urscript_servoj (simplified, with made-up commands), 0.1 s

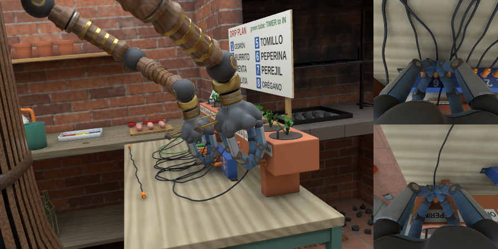R joints 57 83 -122 91 70 -48 2, 711 -409 127, 23 0 -97, 70 70 16, 3, tips 0 -12 177, 8 -2 176, 2 10 176, -8 -4 174. L joints 13 55 -99 79 42 -72 32, 659 -83 41, 24 1 -97, -69 70 -17, 2, tips 0 13 178, 9 3 176, 3 -9 176, -9 4 176. Torso joints 573. Base. Camera 403 -1270 434, 15 97 -20, 98 -17 -9
right: servoj([0.9939, 1.4529, -2.1361, 1.5945, 1.2152, -0.8442, 0.0311])
right: rq_move(252)
right: set_thumb([0.000, -0.012, 0.177])
right: set_index([0.008, -0.002, 0.176])
right: set_middle([0.002, 0.010, 0.176])
right: set_ring([-0.008, -0.004, 0.174])
left: servoj([0.2316, 0.9589, -1.7359, 1.3742, 0.7396, -1.2635, 0.5592])
left: rq_move(252)
left: set_thumb([0.000, 0.013, 0.178])
left: set_index([0.009, 0.003, 0.176])
left: set_middle([0.003, -0.009, 0.176])
left: set_ring([-0.009, 0.004, 0.176])
set_torso([0.573])
set_base([0.000, 0.000, 0.0000])

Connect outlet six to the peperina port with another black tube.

right: servoj([1.0089, 1.4533, -2.1357, 1.6169, 1.1853, -0.8382, 0.0505])
right: rq_move(255)
right: set_thumb([0.000, 0.004, 0.166])
right: set_index([-0.014, 0.000, 0.159])
right: set_middle([0.000, -0.012, 0.160])
right: set_ring([0.012, 0.000, 0.160])
left: servoj([0.2452, 0.9543, -1.7417, 1.3948, 0.7180, -1.2679, 0.5719])
left: rq_move(255)
left: set_thumb([0.000, -0.006, 0.166])
left: set_index([-0.015, 0.000, 0.159])
left: set_middle([0.000, 0.015, 0.159])
left: set_ring([0.013, 0.000, 0.159])
set_base([0.001, 0.000, 0.0013])
